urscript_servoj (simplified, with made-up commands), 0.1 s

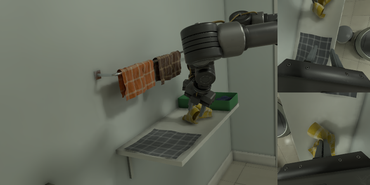R joints 94 -6 -122 58 -60 10 55, 646 -28 912, 19 0 -98, 96 23 18, 2. L joints 91 47 -107 120 -44 -22 59, 530 192 961, 40 -37 -84, -90 0 -43, 42. Torso joints 785. Base. Camera 41 1253 1339, 57 -79 -23, -82 -56 -12
right: servoj([1.6320, -0.1111, -2.1247, 1.0083, -1.0394, 0.1673, 0.9671])
right: rq_move(250)
left: servoj([1.5836, 0.8165, -1.8682, 2.0860, -0.7749, -0.3781, 1.0282])
left: rq_move(157)
set_torso([0.785])
set_base([0.000, 0.000, 0.0000])

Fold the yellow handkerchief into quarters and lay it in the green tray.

right: servoj([1.5852, -0.1754, -2.1363, 0.9138, -1.0305, 0.1637, 0.9802])
right: rq_move(242)
left: servoj([1.5831, 0.8263, -1.8675, 2.0826, -0.7731, -0.3704, 1.0174])
set_base([0.000, 0.000, 0.0004])
